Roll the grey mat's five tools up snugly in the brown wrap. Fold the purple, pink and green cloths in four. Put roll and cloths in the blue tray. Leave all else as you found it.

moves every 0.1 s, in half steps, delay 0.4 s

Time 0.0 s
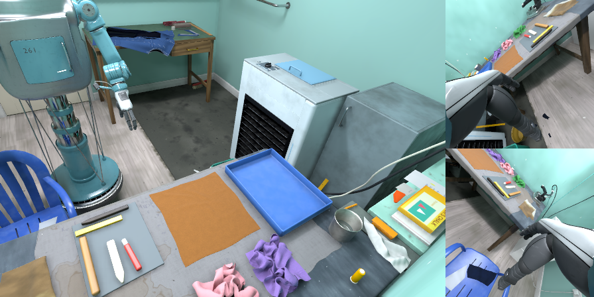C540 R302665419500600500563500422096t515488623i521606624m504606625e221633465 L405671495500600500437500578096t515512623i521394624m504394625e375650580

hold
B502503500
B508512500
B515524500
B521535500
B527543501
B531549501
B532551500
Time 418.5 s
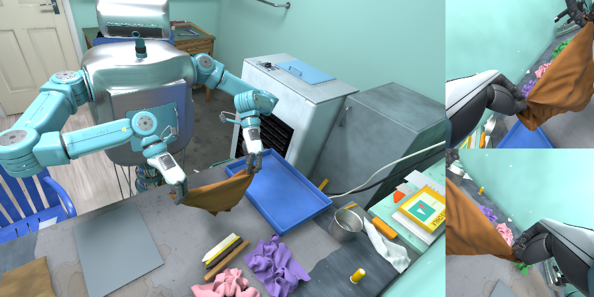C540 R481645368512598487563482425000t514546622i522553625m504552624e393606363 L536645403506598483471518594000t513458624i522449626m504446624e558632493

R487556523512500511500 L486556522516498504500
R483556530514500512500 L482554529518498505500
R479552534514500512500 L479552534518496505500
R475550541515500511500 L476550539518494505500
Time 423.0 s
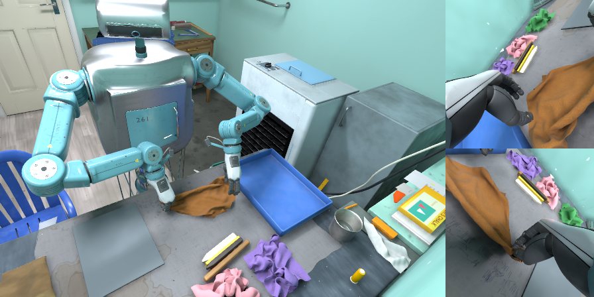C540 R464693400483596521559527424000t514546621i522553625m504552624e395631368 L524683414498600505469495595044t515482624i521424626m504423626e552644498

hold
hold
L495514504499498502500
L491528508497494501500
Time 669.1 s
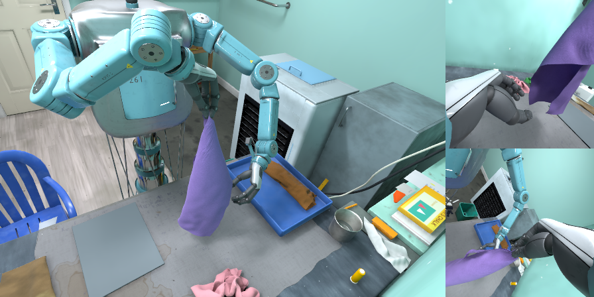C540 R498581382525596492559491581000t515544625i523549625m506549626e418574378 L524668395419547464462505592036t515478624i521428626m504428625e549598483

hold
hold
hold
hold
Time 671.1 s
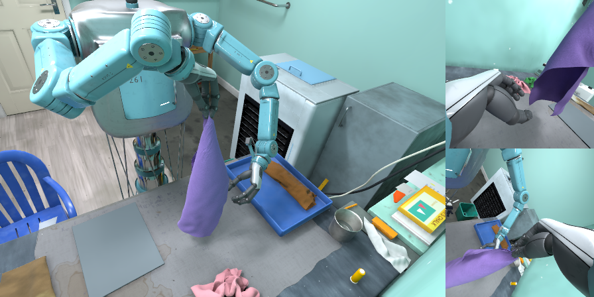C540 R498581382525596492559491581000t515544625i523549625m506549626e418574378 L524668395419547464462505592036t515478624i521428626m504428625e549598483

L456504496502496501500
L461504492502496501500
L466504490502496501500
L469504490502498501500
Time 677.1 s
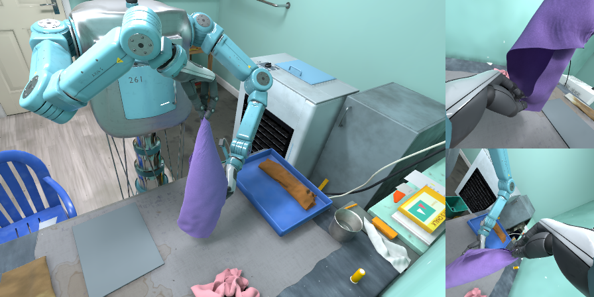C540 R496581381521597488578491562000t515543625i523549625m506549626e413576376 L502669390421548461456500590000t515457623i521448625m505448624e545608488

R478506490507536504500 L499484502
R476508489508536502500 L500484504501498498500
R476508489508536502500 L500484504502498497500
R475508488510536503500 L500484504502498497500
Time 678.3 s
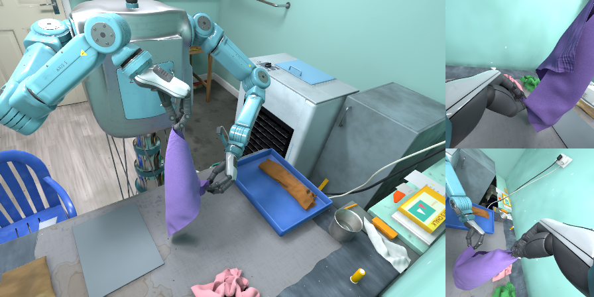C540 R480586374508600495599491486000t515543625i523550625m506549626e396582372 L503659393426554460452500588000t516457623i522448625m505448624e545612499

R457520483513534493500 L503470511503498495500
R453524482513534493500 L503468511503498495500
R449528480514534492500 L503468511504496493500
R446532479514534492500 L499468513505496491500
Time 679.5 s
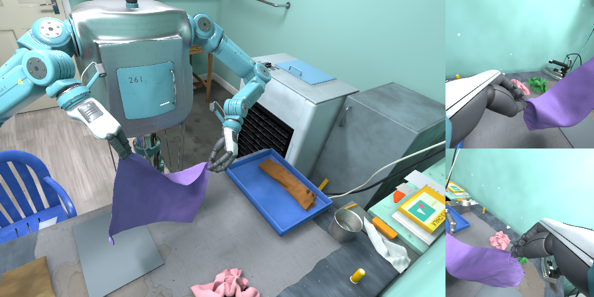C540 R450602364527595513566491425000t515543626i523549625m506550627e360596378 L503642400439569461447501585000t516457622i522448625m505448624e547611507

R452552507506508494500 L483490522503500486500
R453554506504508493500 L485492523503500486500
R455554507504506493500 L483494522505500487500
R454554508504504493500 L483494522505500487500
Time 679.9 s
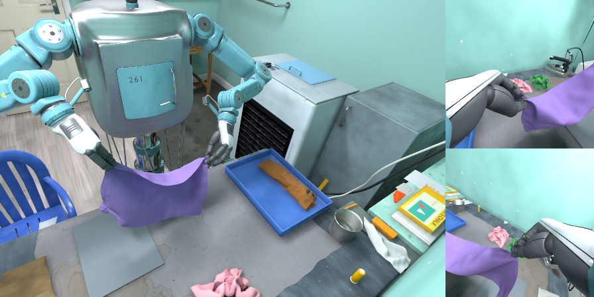C540 R440613364534593515559492420000t515543626i523549625m506550627e343597386 L501639404446576464447502585000t516457622i522448625m505448624e547610508

R454554508506504494500 L483492522503500486500
R457552508505504496500 L483494522503500486500
R461546508503502495500 L485496519504500489500
R467540509503500495500 L488496516503500490500
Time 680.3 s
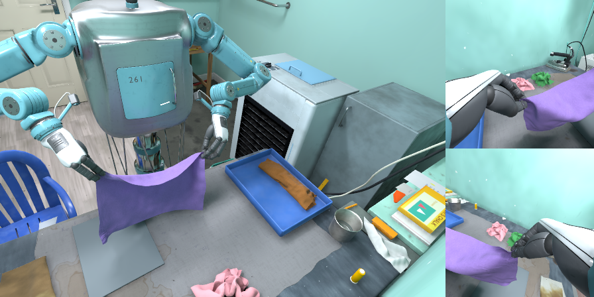C540 R430624366539591516555491417000t515543626i523549625m506549627e329590396 L498638409454582466447505585000t516457622i522448625m505448624e547611507

R478526506 L494496510504500493500
L497500505
R498502499
hold
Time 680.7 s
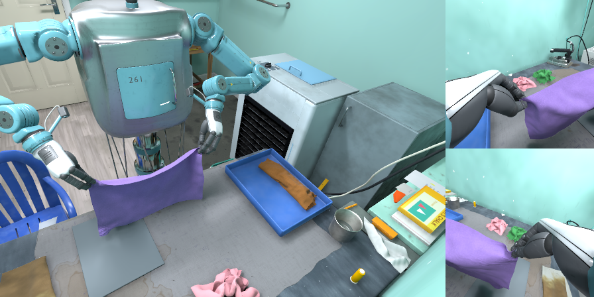C540 R422634368543589518553492416000t515543625i523549625m506549627e322573399 L495637414462587468447508585000t516456622i522448625m505448624e546612506

hold
hold
hold
hold
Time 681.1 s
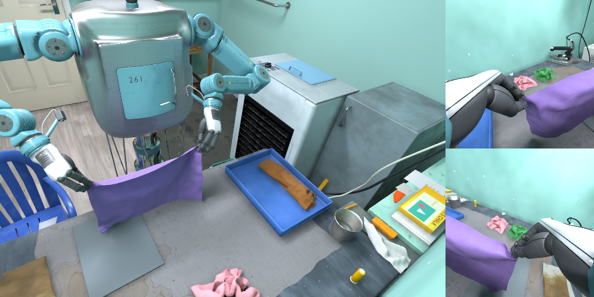C540 R420637368543588519553492416000t515543625i523549625m506549627e322568399 L494637415464588469448508585000t516456622i522448625m505448624e546612505

hold
hold
hold
hold
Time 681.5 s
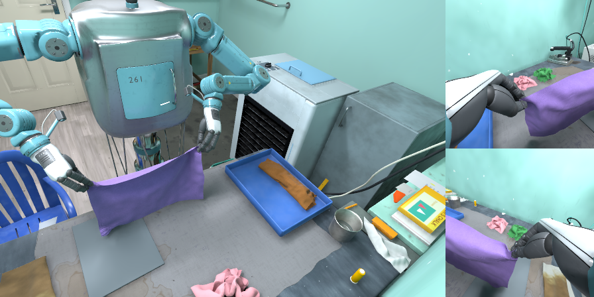C540 R420637368543588519553492416000t515543625i523549625m506549627e322568399 L494637415464588469448508585000t516456622i522448625m505448624e546612505

hold
hold
hold
hold
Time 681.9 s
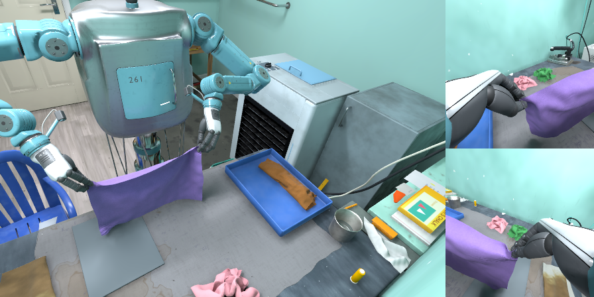C540 R420637368543588519553492416000t515543625i523549625m506549627e322568399 L494637415464588469448508585000t516456622i522448625m505448624e546612505

hold
hold
hold
hold
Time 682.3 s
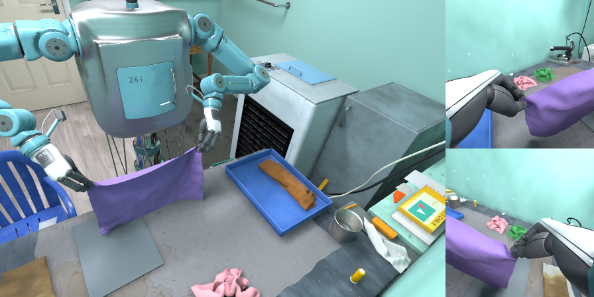C540 R420637368543588519553492416000t515543625i523549625m506549627e322568399 L494637415464588469448508585000t516456622i522448625m505448624e546612505

hold
hold
R498512492502500501500 L506510497502498501500
R496524482505502503500 L514520492503498502500
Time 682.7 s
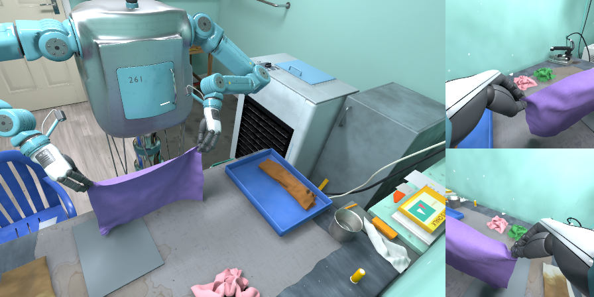C540 R420637368543588519553492416000t515543625i523549625m506549627e322568399 L494637415464588469448508585000t516456622i522448625m505448624e546612505

R504528472507502504500 L519522483505500503500
R514522467505500503500 L522518473505500503500
R521516466503500502500 L524516465505500503500
R524514465503500504500 L522514464
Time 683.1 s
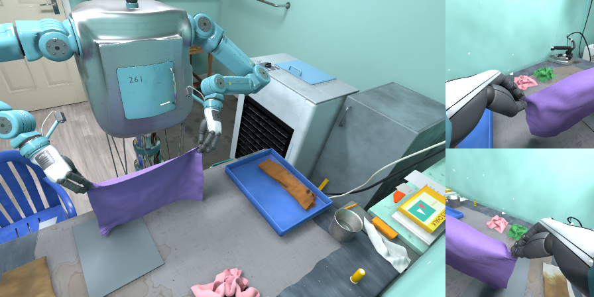C540 R419638367543588519553493415000t515543625i523549625m506549627e322569399 L495638414464588470447507584000t516456622i522448625m505448624e546612505

R522514464 L522512464503500504500
R522512464502500501500 L522512464
R522514464503500502500 L522514464503500502500
R521516466503500502500 L521518466
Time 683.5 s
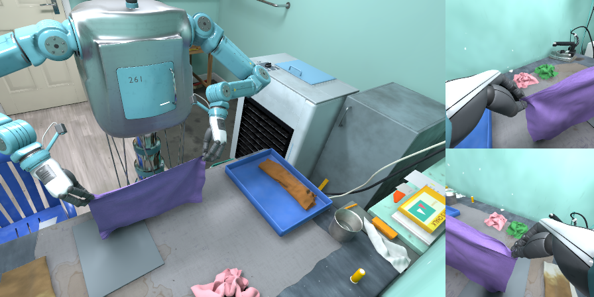C540 R422643361541588523552497415000t515543625i523549625m506549627e323587401 L499642409462588473447503585000t516456622i522448625m505448624e546612503

R520520468503500502500 L520520468503500502500
R520522468503500502500 L521522471505500503500
R519524470505500503500 L519524470503500502500
R518524469 L519526470503500502500
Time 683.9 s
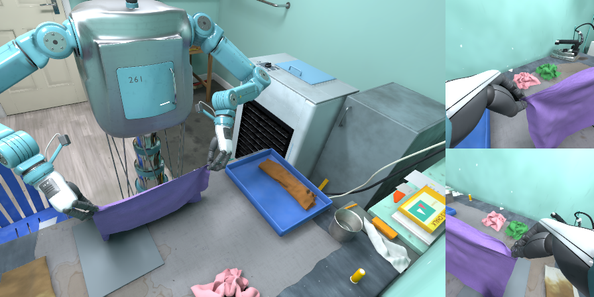C540 R427646353540588525553500415000t515543625i523549625m506549627e330598398 L504645401460588475447500585000t516456622i522448625m505448624e546612499

R519526470503502504500 L519528470503500502500e497498477
R518526471503502504500 L519528470503500502500
R518528471503500502500 L518528471503498502500
R516528472503500502500 L517528473503498502500
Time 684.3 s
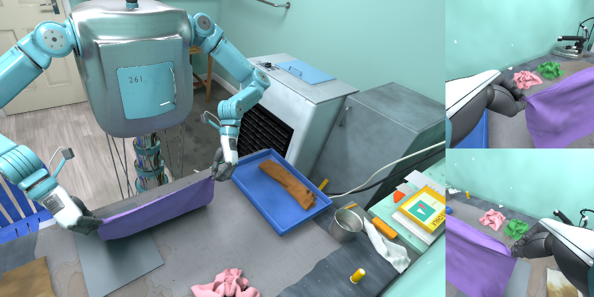C540 R431650347538588528553504415000t515543625i523550625m506549627e338605395 L508650395459588478447497585000t516456622i522448625m505448624e544612494

R516530472 L517528473
R516530472501500503500 L517528473502500501500
R517528473502500501500 L517530473
R516530475502502501500 L517530473502500501500
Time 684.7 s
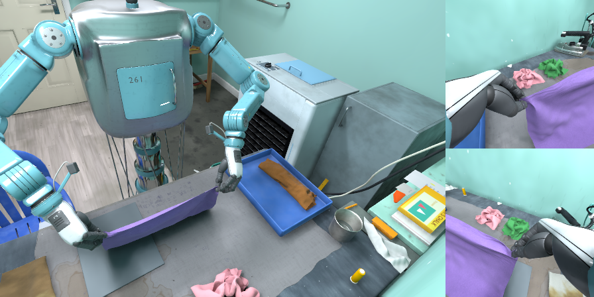C540 R435656341537588530553507415000t515543625i523550625m506549627e346610392 L512656388457588480447493585000t516456622i522448625m505448624e543612489

R516532475502502501500 L515532474502500501500
R515530474 L515532477502500501500
R514530476501500503500 L514532478502500501500
R512528479 L514528480
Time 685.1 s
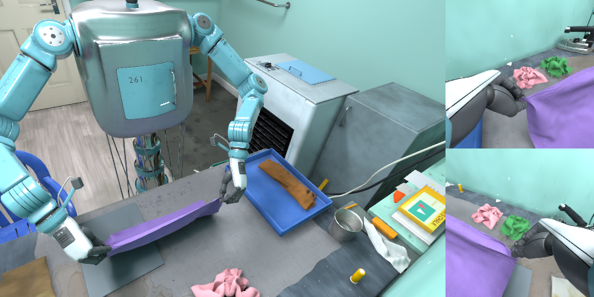C540 R439662335536588532553509416000t515543625i523550625m506549627e355613390 L516662383456588482447492585000t516456622i522448625m505448624e541613485

R509518489 L510516487
R502506497 L502506497
L500500500
hold
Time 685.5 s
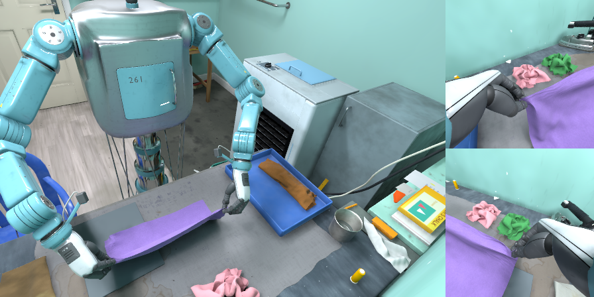C540 R441668330535588533552511416000t515543625i523550625m506549627e363615388 L518668378455588483448490585000t516456622i522448625m505448624e537614479

hold
hold
hold
Le505492498
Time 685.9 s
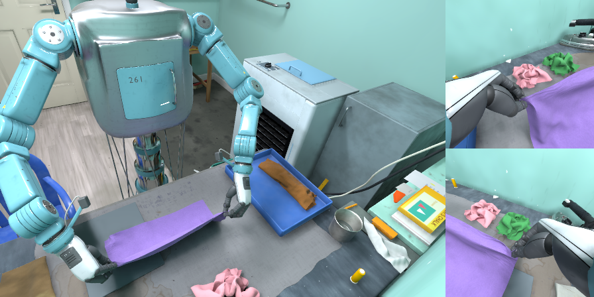C540 R442670329534588533552511416000t515543625i523550625m506549627e366616387 L519670377455588483447490584000t516456622i522448625m505448624e536614477

Le513480493
Le518472492
Le517470491
Le515470490
R495502509497500498500 L495500509497500498500
R486502522491500492500 L486502524491500495500e514504528
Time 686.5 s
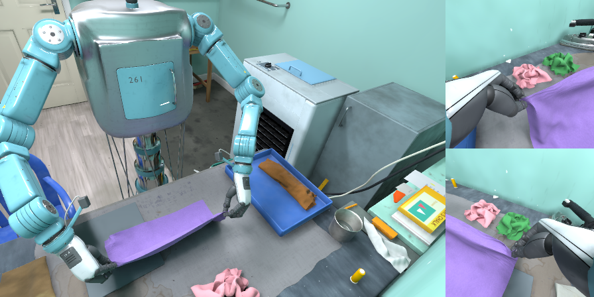C540 R442670329534588532552511415000t515543625i523550625m506549627e366616387 L519670377456588483447490584000t516456622i522448625m505448624e537612477

R476502535485500489500 L478504538486500492500e512520548
R473504540481500489500 L474504543481500489500e505530556
R474506543482500487500 L474508543480500486500
R475508541482500487500 L475510541480500486500
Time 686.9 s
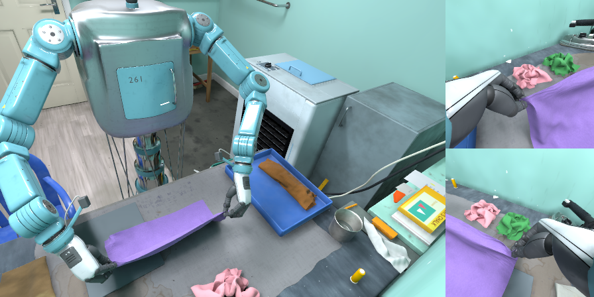C540 R442671329535588532552510415000t515543625i523550625m506549627e365616388 L519670377456588482447491585000t516456622i522448625m505448624e540607476

R475512541480500486500 L475512541479500488500
R475514541479500488500 L477514540480500486500
R475518541479500488500 L476516539481500485500
R477520537478500490500 L477520537481498485500
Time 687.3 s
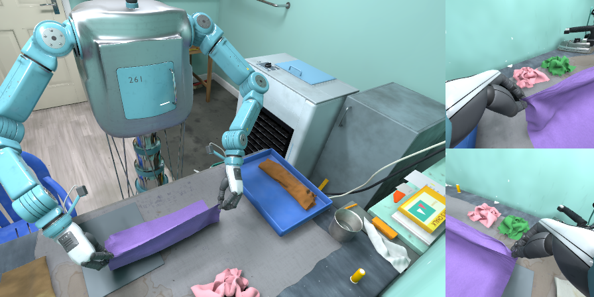C540 R437671337542588521553495415000t515543625i523549625m506549627e352618396 L514671385463588471447506585000t515456622i522448625m505448624e542613487

R478524538478500490500 L478524536481498485500
R481526538477502492500 L478526536482498483500e458538550
R480528535477502492500 L479526534482498483500
R481528533479502493500 L481526530482498483500
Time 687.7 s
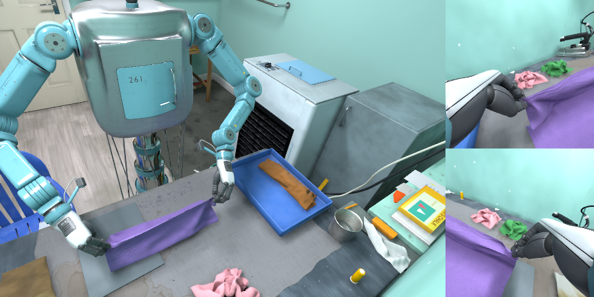C540 R432674345550586507551477417000t515543625i522549625m506549626e342619405 L509674393471586459449523583000t515457622i522448624m505448624e537622500

R482528529480502491500 L482528529484498484500
R483528527480502491500 L482528524484498484500
R484528525482502492500 L485530523483498486500
R486528524482502492500 L487530523483498486500
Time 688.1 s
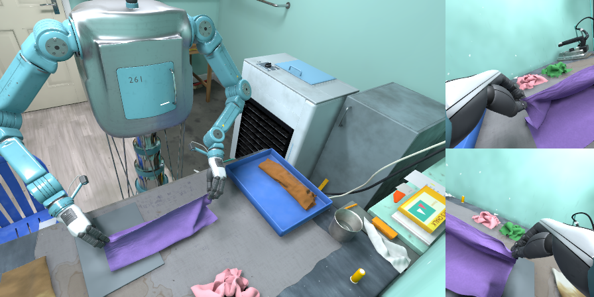C540 R428679352555583493549461422000t514543625i522549625m506549626e337623416 L505679400482583447451539578000t515457622i522448624m505448624e528631510

R488528521481502494500 L486530522486498485500e463514513
R489528519481504494500 L487528518486496485500
R491524516485504494500 L489526515486496488500
R493522512487502495500 L491522511490498490500
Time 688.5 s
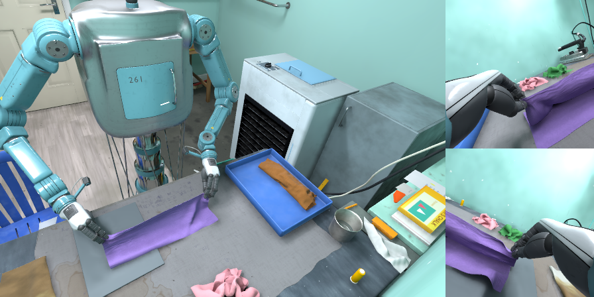C540 R424685358560578480545447428000t514543625i522548625m506549626e336625423 L502685405491577437455553572000t515457623i522448624m505448624e516637519

R494520510487502495500 L492518509490500490500
R495518509489502496500 L493518508489498491500
R497518510489502496500 L495520509491498492500
R497518510489502496500 L495520509492498491500
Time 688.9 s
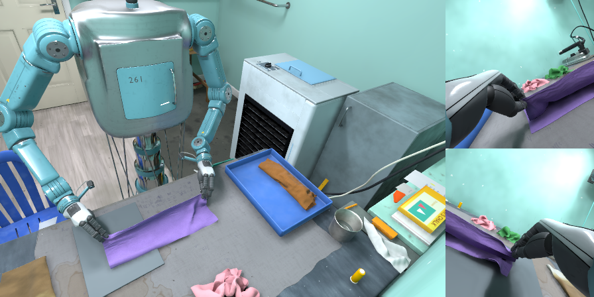C540 R422690361563571469540436435000t514543625i522548625m506549626e339629427 L500691409500571429459564564000t515457623i522448624m505448624e509640520

R498514508491502495500 L495514504
hold
R500500500500500500500
L500500500500500500500
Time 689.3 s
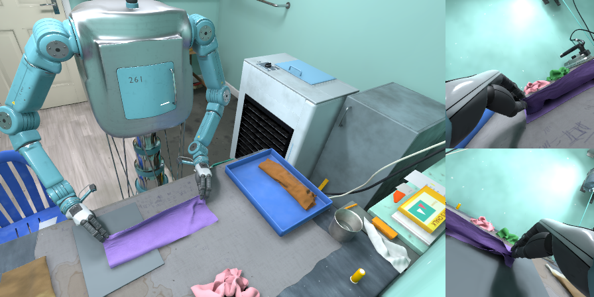C540 R421694363565566462537429441000t514543625i522548625m506549626e342631428 L498695411506565424463572559000t515457623i522448624m505448624e508641517

hold
hold
R500502500t503522491i497488494m499492495 Lt502486494i499509496m500503499
Rt502507496i498498498m499500497 L500502500t501497499i499501499m500498501
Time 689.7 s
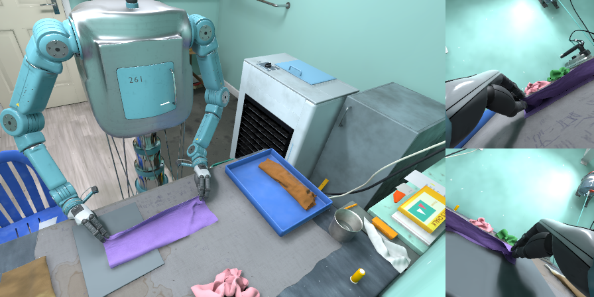C540 R421695364566563459535426443000t514543625i522548625m506549626e344633429 L498696412508563423465574557000t515457623i521449624m505448624e507641516

Rt501495499i501511502m499508500 Lt500506502i499495501m500494502
Rt502492499i501509500m499510500 Lt500508502i499494501m500494502
Rt502492499i501509500m498508500 Lt501508502i500495501m499495501
Rt501495500i500503499m499504500 Lt500504500m499498500
Rt500499500i500501500m499500500 Lt500501500i500499500
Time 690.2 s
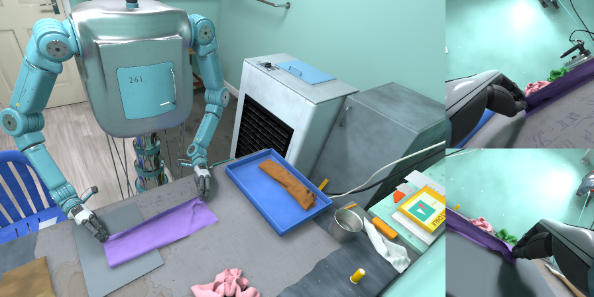C540 R421696364566563459536426443000t513543625i520550625m506550625e344633429 L498697412508563423465574557000t515457623i522448624m505448624e507641516

Rt500497500i500502500m500502500
R497500501 L501500503t500503500i500498500m500497500
R496500503 L500498504t500501500i500499500m500499500
R493498505t500496500i500504500m500504500 L498496508t500505500i500495500m500495500
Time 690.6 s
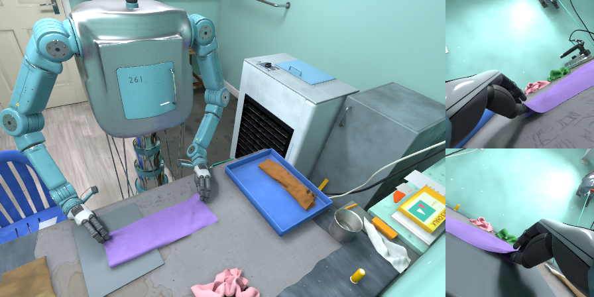C540 R421696364566563459536426443009t515535624i521559625m504559625e344633429 L498697412508563423465574557009t515465625i521441626m504441626e506641516

R491496508t500498500i500503500m500503500 L498496512t500501500i500499500m500499500
R487494511t500496500i500504500m500505500 L496496519t500506500i500494500m500495500
R483494514m500502500 L494496522t500501500i500499500m501499500
R480492516t500497500i500503500m500503500 L492492526t500505500i500495500m501495500
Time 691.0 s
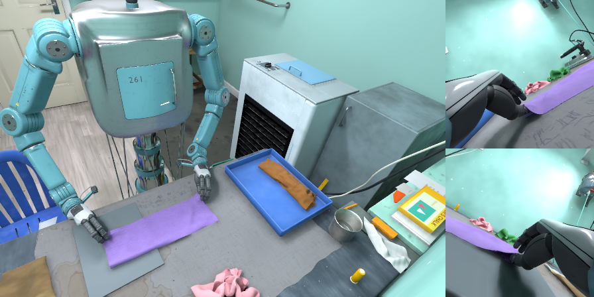C540 R421696364566563459536426443014t515532624i521561625m504561625e344633429 L498697412508563423465574557012t515467624i521440626m504440625e507641516

R479488518 L492488526i500497500m500497500
R480480519 L492480526
R483474518 L493472524
R489478512 L496478516
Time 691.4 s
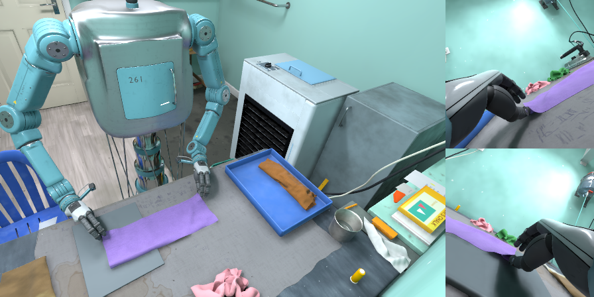C540 R418695367566563459536426443022t515528624i521565625m504566625e341631431 L497696416508563423464574557020t515471625i521436626m504436625e507641519

hold
L500500500498500499500
hold
hold
